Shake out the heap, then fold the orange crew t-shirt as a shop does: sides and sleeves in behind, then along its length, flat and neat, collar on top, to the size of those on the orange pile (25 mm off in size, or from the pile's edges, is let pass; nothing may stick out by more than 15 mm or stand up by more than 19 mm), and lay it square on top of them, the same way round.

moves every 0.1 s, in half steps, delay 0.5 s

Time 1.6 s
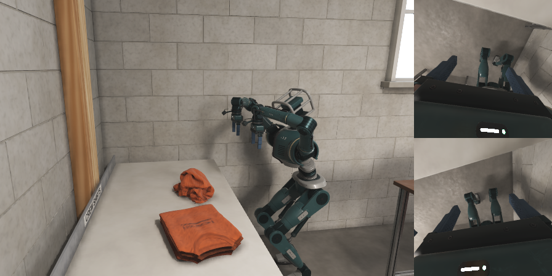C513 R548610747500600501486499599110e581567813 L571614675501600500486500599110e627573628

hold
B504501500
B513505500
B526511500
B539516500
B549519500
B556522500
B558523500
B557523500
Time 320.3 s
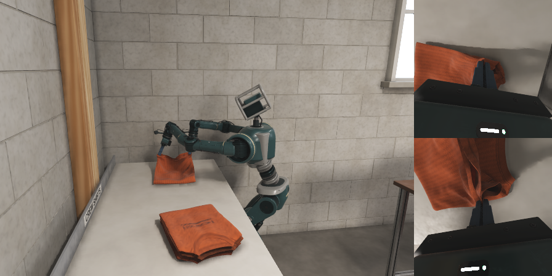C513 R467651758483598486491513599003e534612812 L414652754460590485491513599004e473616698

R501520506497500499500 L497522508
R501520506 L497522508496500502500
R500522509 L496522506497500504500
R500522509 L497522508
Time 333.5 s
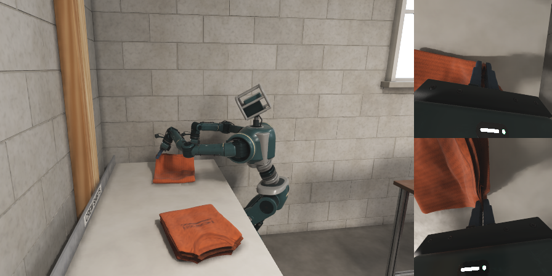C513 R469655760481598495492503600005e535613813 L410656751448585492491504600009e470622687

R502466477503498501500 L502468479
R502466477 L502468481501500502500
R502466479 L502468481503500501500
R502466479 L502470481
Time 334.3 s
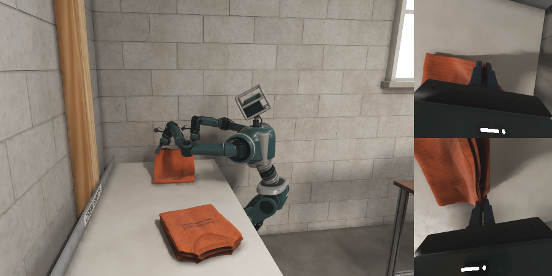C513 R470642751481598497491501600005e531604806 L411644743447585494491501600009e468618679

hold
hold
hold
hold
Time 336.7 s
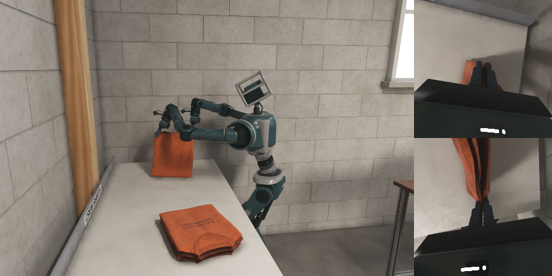C513 R471611746481598498491500600005e530576801 L411613739447585496491500600009e468592675

R500466500e500464500 L500466500e500466500
R500472500e498468501 L500472500e500468500
R501484502e499478503 L500484500e499478498
L500494500
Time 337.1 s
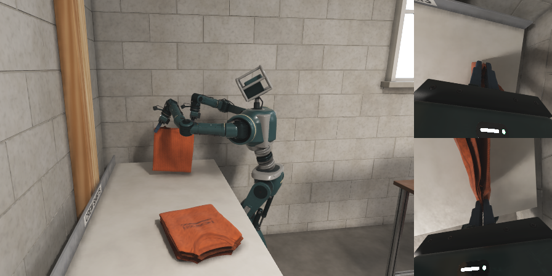C513 R471603746481598498491500600005e530568801 L411605739447585496491500600009e468584675

R500498500 L500498500
R500494500e499496498 L500494500e501496502
R500492500e499492498 L500492500e498492501
R500492500e500490500 L503492501
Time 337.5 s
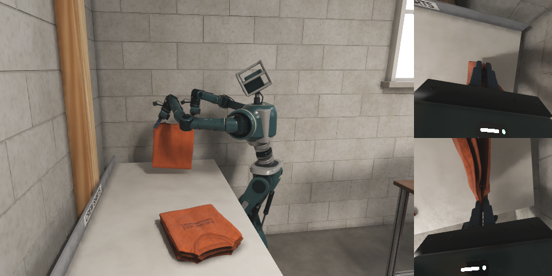C513 R471596746481598498491500600005e530561801 L411598739447585496491500600009e468577675

R500492500 L500492500
R500490500e499492498 L500490500e501492502
R500490500e499490498 L500490500e501490502
R502488499e500488500 L500488500e500488500
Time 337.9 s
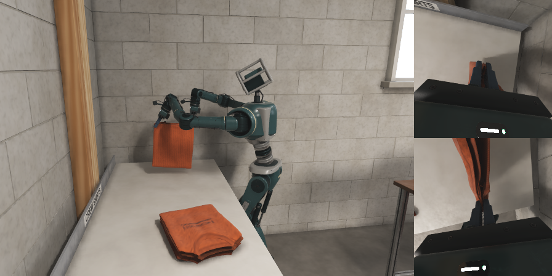C513 R471595746481598498491500600005e530560801 L411597739447585496491500600009e468576675

R502490499e501490502 L500490500
R500490500e500490500 L500490500
R500492500e500492500 L500492500
R500492500e499492498 L500492500
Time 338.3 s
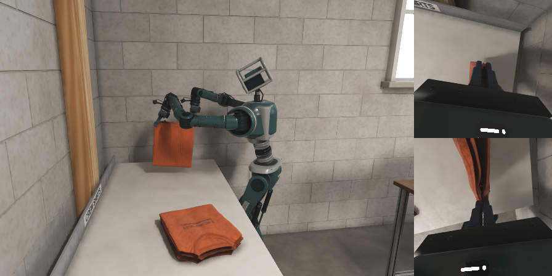C513 R471593746481598498491500600005e530558801 L411596739447585496491500600009e468574675

R500492500e499494498 L502492499
Re499494498
R500496500 L500496500
hold
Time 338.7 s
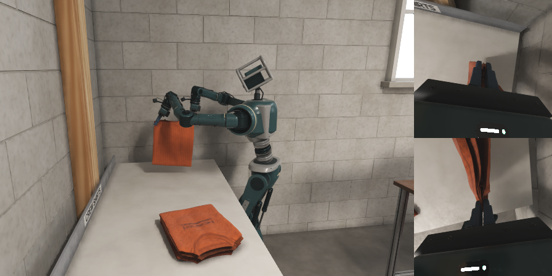C513 R471591746481598498491500600005e530556801 L411594739447585496491499600009e468572675

hold
hold
hold
hold
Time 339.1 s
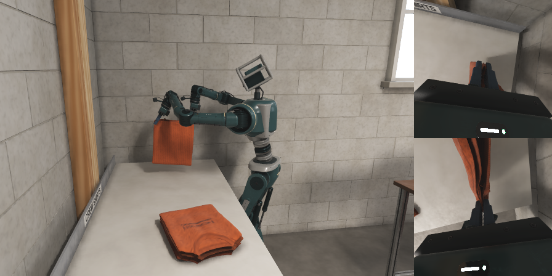C513 R471590746481598498491500600005e530555801 L411592739447585496491499600009e468570675

hold
hold
hold
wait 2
B499501500
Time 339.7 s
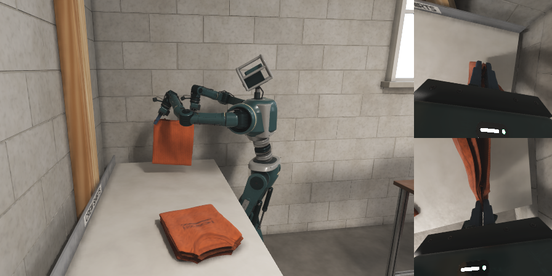C513 R471590746481598498491500600005e530555801 L411592739447585496491499600009e468570675

B497504502
B495508504
B492512505
B489516507
B486519508
B484523510
B481526511
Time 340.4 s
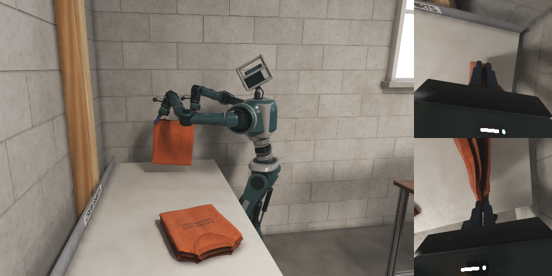C513 R471590745481598498491500600005e530555800 L411592737447585496491500600009e468570674

B479529513
B478531514
B476534515
B475536516
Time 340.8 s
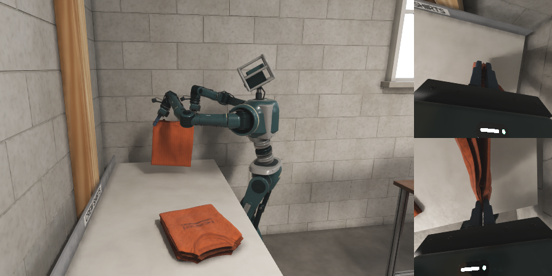C513 R471590734481598498489500599005e529555792 L412592725447585495489500599009e469570664

B474537516
B473537517
B472538517
B472538517
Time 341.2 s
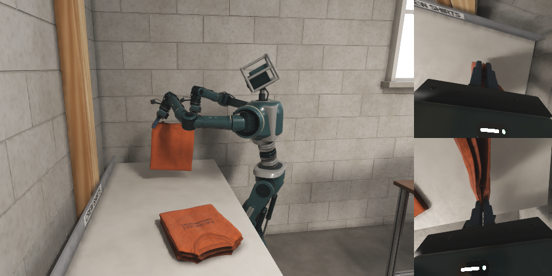C513 R472590714481598497485500599005e528555775 L414592703447585492485500599009e473570645

B472539517
B473539517
B473538517
B474536516
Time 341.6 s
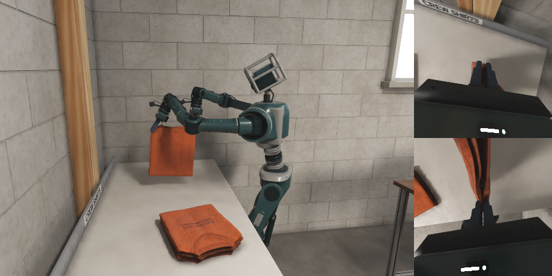C513 R475590689481598496480500598005e528555753 L417592675448585490480499598009e479570621

B476534515
L501498502 B478532514
B479530513
B480527512
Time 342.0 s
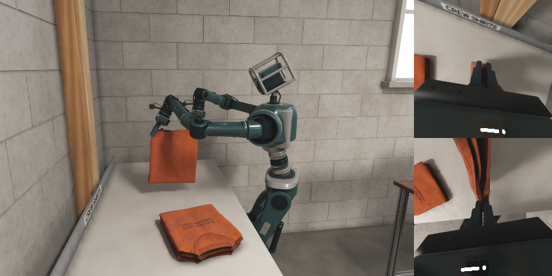C513 R479590664481598495475500597005e529555731 L422592647448585487475499597009e487570596

B483524511
B485521509
B488517508
B491513506
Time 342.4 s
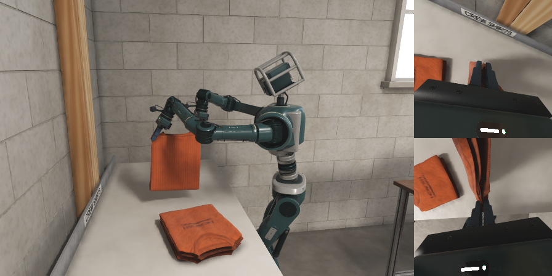C513 R484590642482598495471500596005e531554710 L427592622449585485471499596009e495570574

B493509504
B496506502
hold
hold
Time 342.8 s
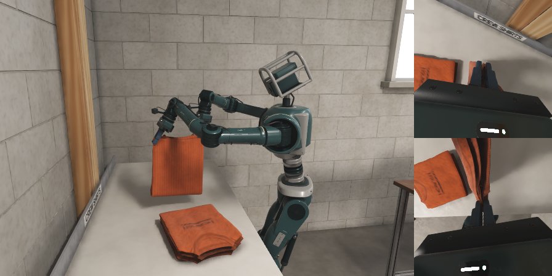C513 R488590626482598494468500595005e533554695 L432592605449585484468499595009e501570558

hold
hold
hold
hold
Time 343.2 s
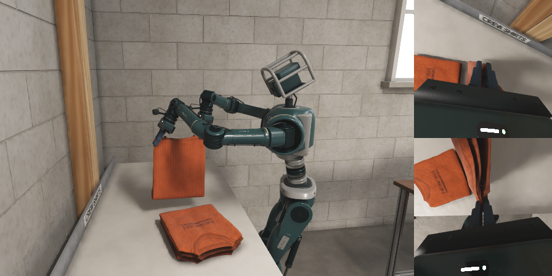C513 R490589621482598494467500594005e534554689 L434592599450585483467499594009e504570552

hold
hold
hold
hold
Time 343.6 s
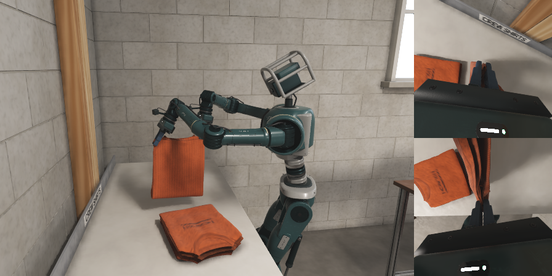C513 R489590621482598494467500594005e533555689 L434592600450585483467499594009e504570552

hold
hold
hold
hold
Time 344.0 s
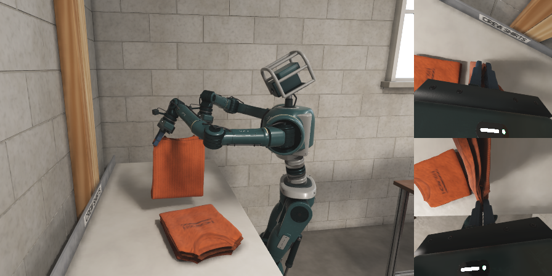C513 R489590621482598494467500594005e534555689 L434592600450585483467499594009e504570551

hold
hold
hold
R506510490 L506514490
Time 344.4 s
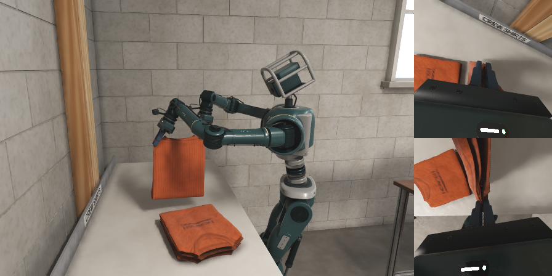C513 R489590621482598494467500594005e534555689 L434592599450585483467499594009e504570551

R511520478 L511530478
R512524471 L515538472500498500500
R513522473500498500500 L513534473
R514524475 L514534475
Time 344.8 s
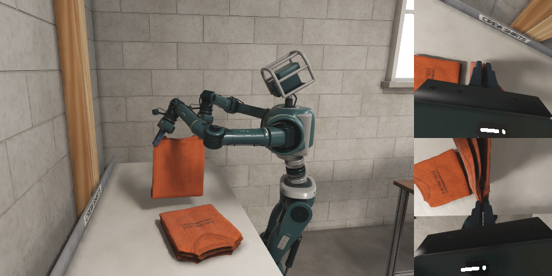C513 R489590621482598494467500594005e534555689 L434592599450585483467499594009e504570551

R514524475 L515534477
R513522473 L514536475499498498500
R512520476 L512532476
R508514485 L508520485
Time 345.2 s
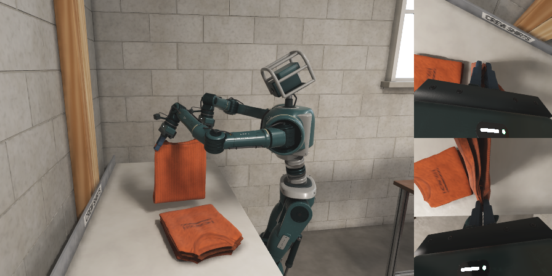C513 R491593617482598494467500594005e533556687 L436598595450585483467499594009e505574547

hold
hold
L500500500
hold
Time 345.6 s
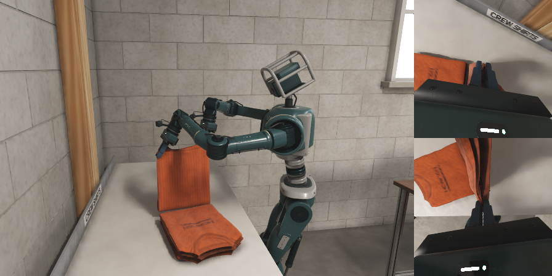C513 R494598612482598494466500594005e532558684 L439605590450585482466500594009e507578540

hold
hold
R501500502 L501500502
B500501500
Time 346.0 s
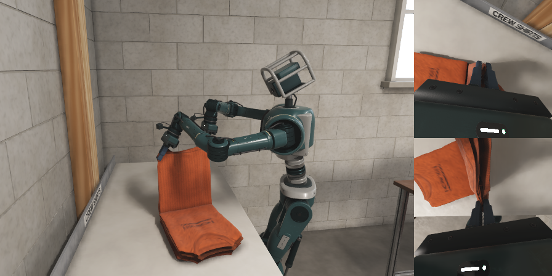C513 R495600610482598494466500594005e532559683 L440607589450585482466500594009e508580538

R500500504 L500500504 B499502499
R498500505500498500500 L498500505 B498503499
R499498507 L498498505 B498505499
R500498509 L499498507 B498506499
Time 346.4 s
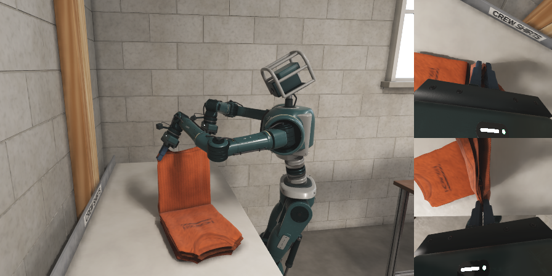C513 R495600610482598494466500594005e532559683 L440607589450585482466500594009e508580538

R498500510 L498500510500498500500 B498506498
R497500513 L498500510 B497507498
R497500515500498500500 L497498513 B496508497
R498500514 L497500513 B496509497
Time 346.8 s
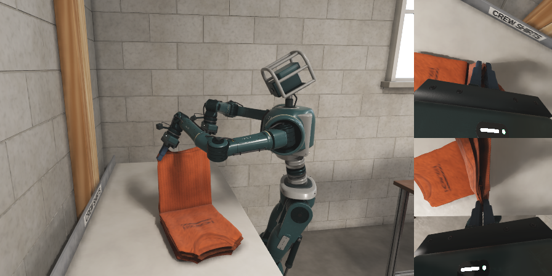C513 R495600611482598493466500594005e532559683 L440607589451585482466500594009e508580538

R498500514 L498500514500498500500 B496510497
R496498518 L499500516 B496511497
R495500521500498500500 L497500517 B495512497
R497500520 L497500517 B495512497
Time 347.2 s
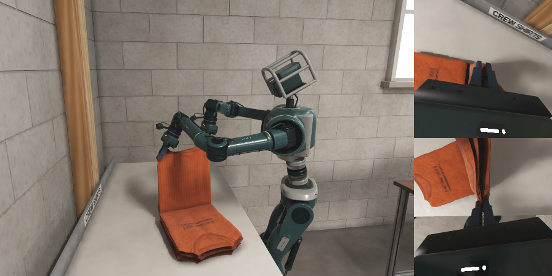C513 R495600611482598493466500594005e533560683 L439607589451585482466500594009e507580538

R498500521 L496498518501498502500 B494512496
R497500524502498499500 L497498520 B494513496
R497500524 L498500521500498500500 B494514496
R494498523500498500500 L497500520 B494515496
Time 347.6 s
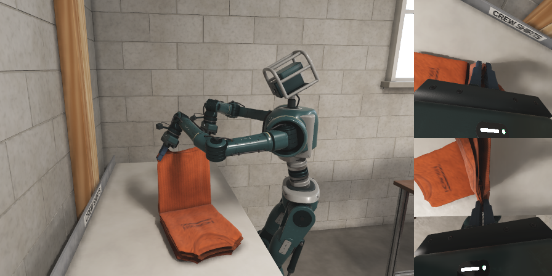C513 R495600610482598493466500594005e535560682 L440607589451585482466500594009e506580537

R494500523 L495500521500498500500 B494515495
R496500527500498500500e506496521 L496498522e494490523 B494515495
R496500527 L497498524500498500500e498492521 B494516495
R496498527500498500500 L498500521500498500500e497496524 B493516496
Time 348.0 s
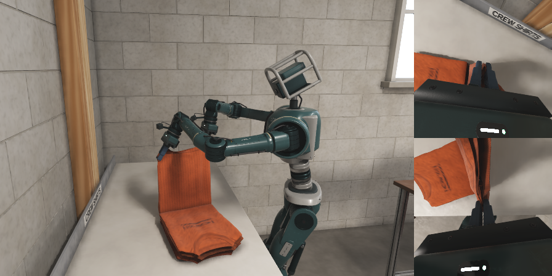C513 R495600611482598494466500594005e537561681 L440607589450585482466500594009e506579536

R495500525500496500500 L498502521500498500500e498498523 B493516496
R496500527 L496500522e498496526 B493516495
R494500528 L495498525500498500500e498494528 B493516495
R494500528500498500500 L496500522 B493516495
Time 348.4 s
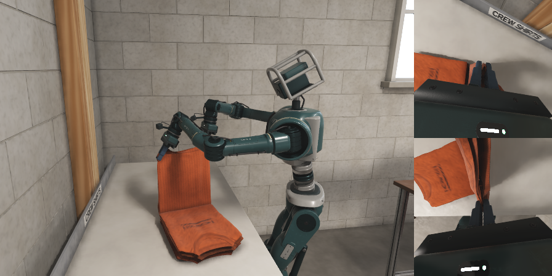C513 R495600611482598494466500594005e540561679 L439607589450585482466500594009e505578536

R496498527 L498498521501498502500 B494516496
R495498525 L496500522 B494516495
R493500526500498500500 L496500522500498500500 B493516495
R496500527 L496500522 B493516495
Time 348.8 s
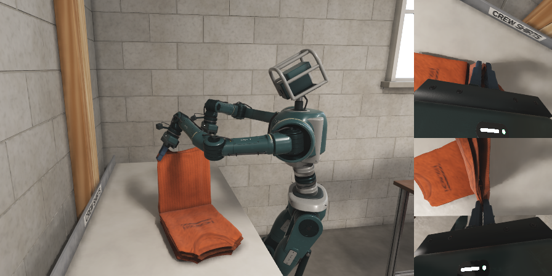C513 R495600610482598493466500594005e544561677 L440607589450585482466500594009e504578535

R498498526501498502500 L498498521500498500500 B494515496
R495498525 L498500521500498500500 B494514496
R494500523500498500500 L495500521500498500500 B494514496
R496500522 L498500521500498500500 B494514496
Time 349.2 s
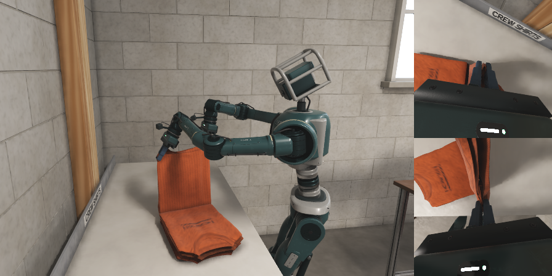C513 R495600610482598493467500594005e547562674 L439607589450585482466500594009e504577534

R498500521500498500500 L498498519 B495513496
R497500520 L497500517500498500500 B495512496
R495500521502498499500 L496500518 B495512497
R497500520 L497500517 B495511497
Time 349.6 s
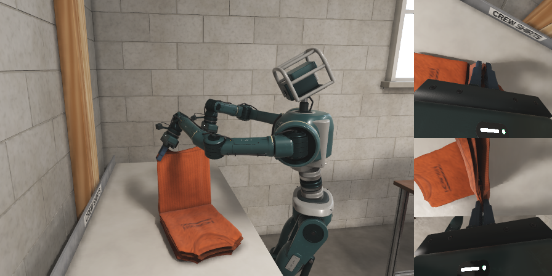C513 R495600610482598493466500594005e551562671 L440607588450585482466500594009e505576535

R497500517500498500500 L497498513501498502500 B496510497
R497500517 L497498513 B496509497
R497500515 L498500514 B496509498
R497498513500498500500 L499500512 B497508498
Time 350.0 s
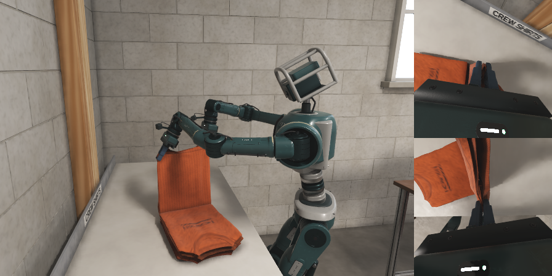C513 R495600610482598493467500594005e554563668 L440607589451585482466500594009e506575535

R498498510 L499500507 B497507498
R498500510 L497500508 B497506498
R500500509 L500500509500498500500 B498505499
R501498506 L501498506 B499504499
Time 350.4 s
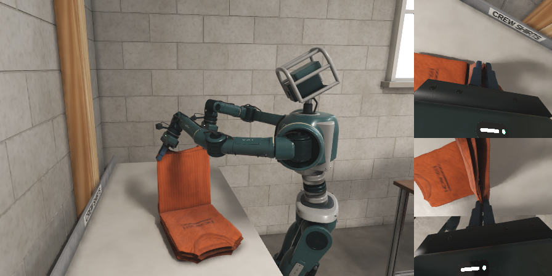C513 R495600610482598493466500594005e556563666 L439607589450585482466500594009e507574535

R499500503 L499500503
R499500503 B499501499
hold
L501498502
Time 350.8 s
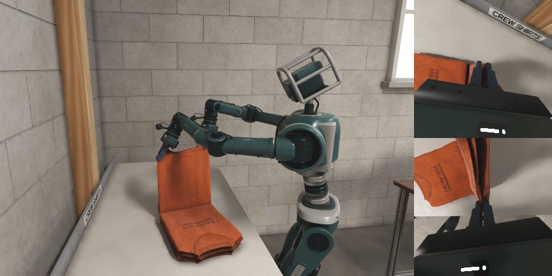C513 R495600610482598493466500594005e558564664 L440607588450585482466500594009e508574535

hold
hold
hold
hold
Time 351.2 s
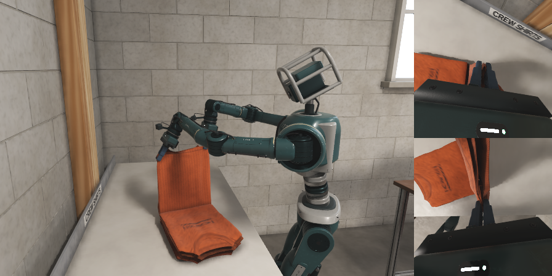C513 R495600610482598493466500594005e558564663 L440607588450585482466500594009e508573536

hold
R500500500
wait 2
R503498489 L503498487
R505496475 L505498475
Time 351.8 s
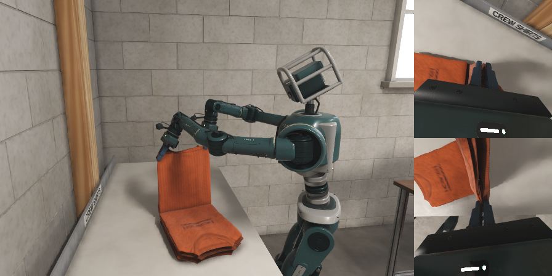C513 R495600610482598493466500594005e559564663 L440607588450585482466500594009e508573536

R508496467 L507496465
R507496465 L509496464
R510498468 L510498466
R512498467500498500500 L513500469
R512500467 L513502469
R512500467 L512502467
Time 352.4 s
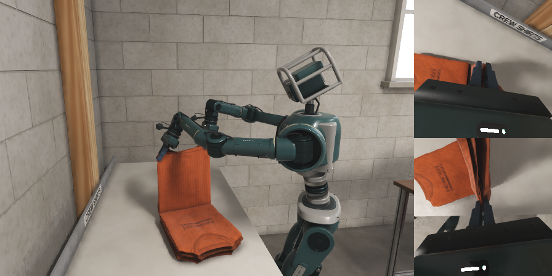C513 R496599607482598493466500594005e558563662 L440607585450585482466500594009e507574533

R514502466 L512502467
R514502466 L514500466
R514500466 L515500468
R513500469 L512502467
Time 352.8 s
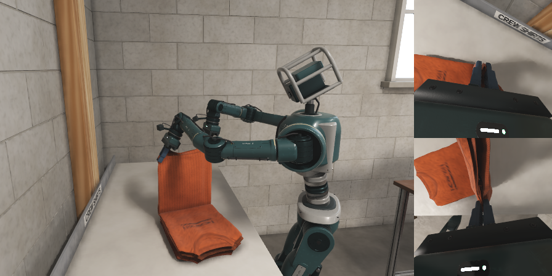C513 R498599600482598494466500594005e556563659 L443606578450585482466499594009e505576523

R513500469 L512502467
R512502467 L513502469
R513506469 L512506471
R512512471503500501500 L510512472503500501500
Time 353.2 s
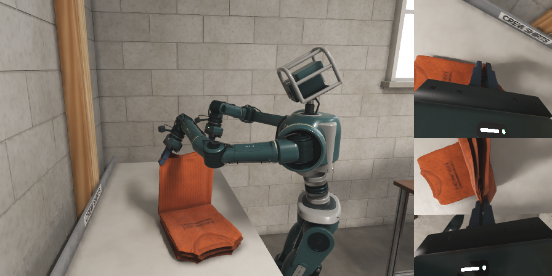C513 R501599592482598494466500594005e554563656 L445607571450585483466499594009e504578515

R510518472505500502500 L510516475e504508464
R510518472 L510516475504498503500e504504464
R511518474504500503500e494496483 L511518477504498503500e506510468
R510518475504500503500 L509518478504500500500
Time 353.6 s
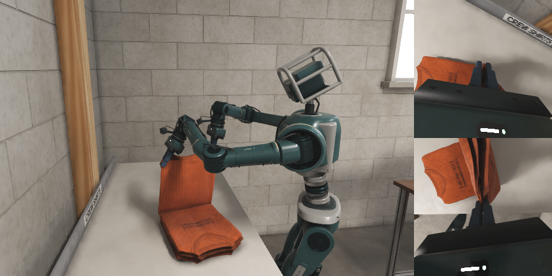C513 R503600586482598494466500594005e552563652 L448607564450585483466499594009e504580507

R510516475505500502500 L509516478504500500500
R511518474504498500500 L510516475505500502500
R510518472505498502500 L510516475
R510516472 L510516475504500503500
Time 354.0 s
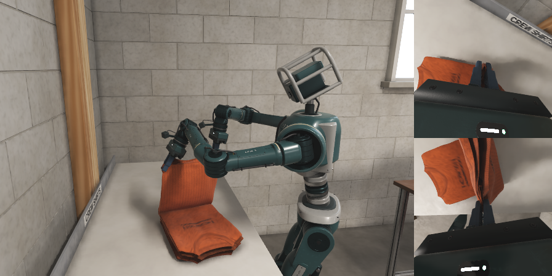C513 R506603580481598496466497594005e550563648 L450611558449584484466496594009e505582500

R511520474505500502500 L509518478505500502500
R511524477505500502500 L510522479505500502500
R511524477506500504500 L510524479505500502500
R511524477505500502500 L510524479505500502500
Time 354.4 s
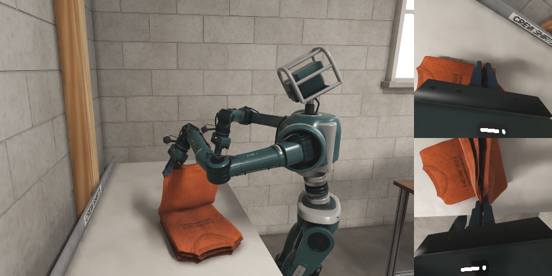C513 R508607574480598500466493594005e548563644 L452614554448585488466493594009e506585493

R512526476505500502500 L510522479508500503500
R510526475506500504500 L510524479
R511526477508500503500 L508524480505498502500
R511524477507500501500 L508524480505500502500
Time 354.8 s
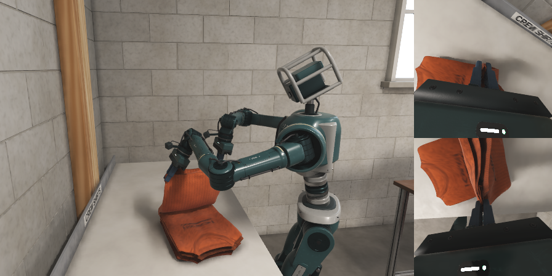C513 R510612569478598504466489593005e546564639 L454619549447584491466489594009e509588486

R511526477505500502500 L509522478508500503500
R511526477505500502500 L510522479506500504500
R507516483 L507516487504500503500
R504506494503500501500
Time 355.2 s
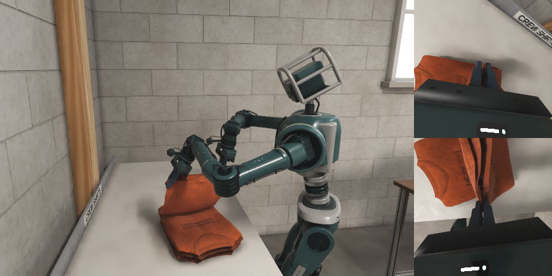C513 R512617564476597508466484593005e545566633 L456624545446584494466485593009e512590479

hold
hold
hold
hold
